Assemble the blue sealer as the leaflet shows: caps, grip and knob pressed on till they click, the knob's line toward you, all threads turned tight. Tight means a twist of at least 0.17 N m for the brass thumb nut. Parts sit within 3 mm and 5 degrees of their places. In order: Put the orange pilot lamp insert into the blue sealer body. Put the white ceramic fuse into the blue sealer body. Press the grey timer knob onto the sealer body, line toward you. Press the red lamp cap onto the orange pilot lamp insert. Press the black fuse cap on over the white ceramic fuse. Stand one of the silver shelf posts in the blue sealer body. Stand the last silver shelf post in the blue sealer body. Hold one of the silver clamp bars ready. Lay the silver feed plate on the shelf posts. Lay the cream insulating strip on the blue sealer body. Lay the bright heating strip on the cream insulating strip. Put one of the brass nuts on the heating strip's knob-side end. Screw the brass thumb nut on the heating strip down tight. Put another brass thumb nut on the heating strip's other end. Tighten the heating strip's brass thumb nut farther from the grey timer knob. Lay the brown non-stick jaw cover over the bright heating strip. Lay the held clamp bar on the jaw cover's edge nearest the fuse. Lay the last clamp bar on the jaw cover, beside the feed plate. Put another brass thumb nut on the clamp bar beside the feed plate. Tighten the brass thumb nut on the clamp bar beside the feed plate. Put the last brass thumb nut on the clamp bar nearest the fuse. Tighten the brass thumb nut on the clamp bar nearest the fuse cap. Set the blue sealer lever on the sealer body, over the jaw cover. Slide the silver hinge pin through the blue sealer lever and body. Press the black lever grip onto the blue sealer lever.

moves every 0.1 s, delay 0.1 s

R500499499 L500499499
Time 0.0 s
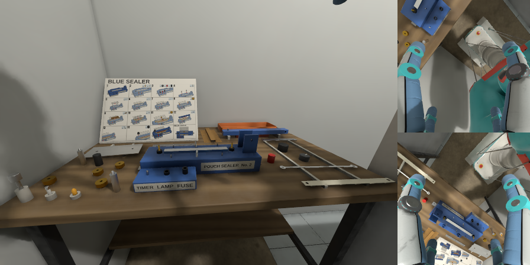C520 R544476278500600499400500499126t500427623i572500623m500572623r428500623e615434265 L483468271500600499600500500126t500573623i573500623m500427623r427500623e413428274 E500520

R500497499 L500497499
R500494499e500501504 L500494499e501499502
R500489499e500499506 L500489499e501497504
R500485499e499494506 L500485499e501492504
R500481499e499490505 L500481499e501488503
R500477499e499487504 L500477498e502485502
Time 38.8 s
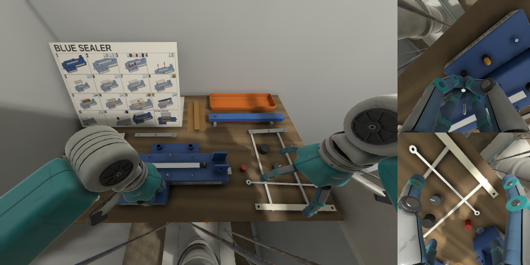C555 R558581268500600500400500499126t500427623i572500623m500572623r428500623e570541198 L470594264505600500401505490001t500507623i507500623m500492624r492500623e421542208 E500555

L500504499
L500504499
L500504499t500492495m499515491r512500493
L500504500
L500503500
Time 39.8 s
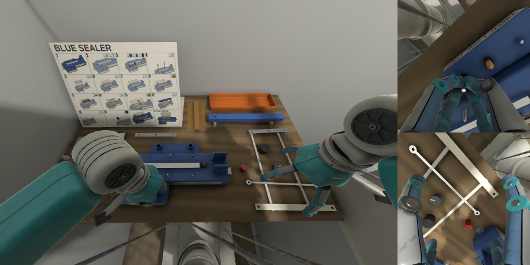C555 R558581268500600500400500499126t500427623i572500623m500572623r428500623e570541198 L470596264505600500401505490001t500507623i507500623m500493624r492500623e421542208 E500555

hold
L500498500t500493496i492500495m500511494r509500495
Lt500498499i497500498m500504498r503500498
Lt500501500i501500500m500499500r499500500
Lt500502500i502500500m500498500r498500500
Lt500503500i503500500m500497500r497500500
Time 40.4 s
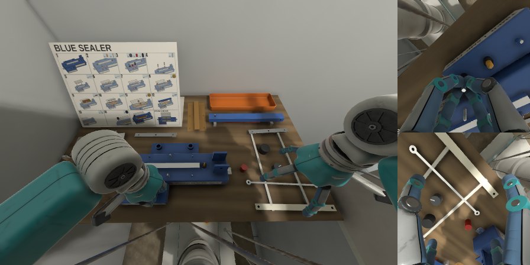C555 R558581268500600500400500499126t500427623i572500623m500572623r428500623e570541198 L470596264505600500401505490004t500508624i508500623m500491624r491500624e421542208 E500555

Lt500504500i504500500m500496500r496500500
Lt500505500i505500500m500495499r495500500
Lr497500500
hold
L499497500
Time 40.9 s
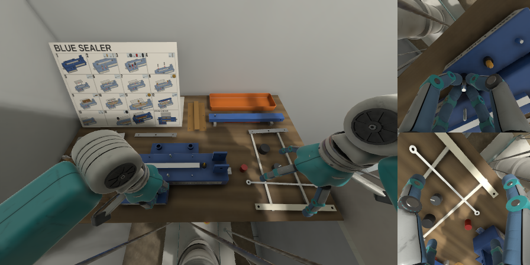C555 R558581268500600500400500499126t500427623i572500623m500572623r428500623e570541198 L470596264505600500401505490014t500514623i513500623m500487623r486500623e421542208 E500555

L499490500
L498482500
L493476503500500501500
L485474507
L472475514499500502500
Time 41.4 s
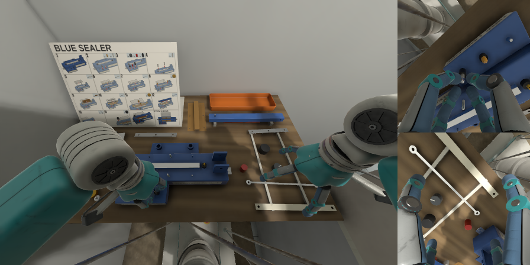C555 R558581268500600500400500499126t500427623i572500623m500572623r428500623e570541198 L468590264504600501401504490016t500514623i514500623m500485623r486500623e420542209 E500555

L461479519
L458485521500499502500
L459489520500499502500
L467493516500500502500
L476495512
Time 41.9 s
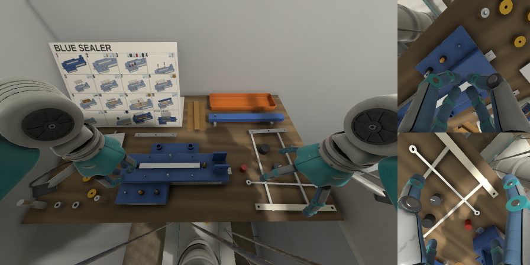C555 R558581268500600500400500499126t500427623i572500623m500572623r428500623e570541198 L450580274501600500401501489016t500514623i514500623m500485623r486500623e410540214 E500555

L487497506
hold
hold
hold
hold
hold
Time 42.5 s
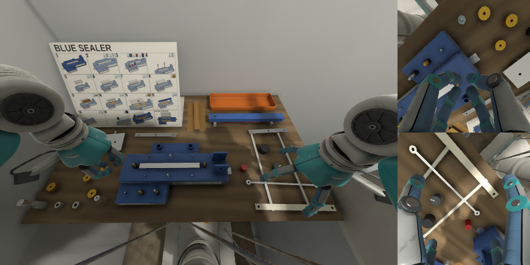C555 R558581268500600500400500499126t500427623i572500623m500572623r428500623e570541198 L443579277500600500401500489016t500514623i514500623m500485623r486500623e406538216 E500555

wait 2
L500500499 B500500498
B500500492
B500500482
B501500471
L501498500 B501499461
R501499500 B501499454
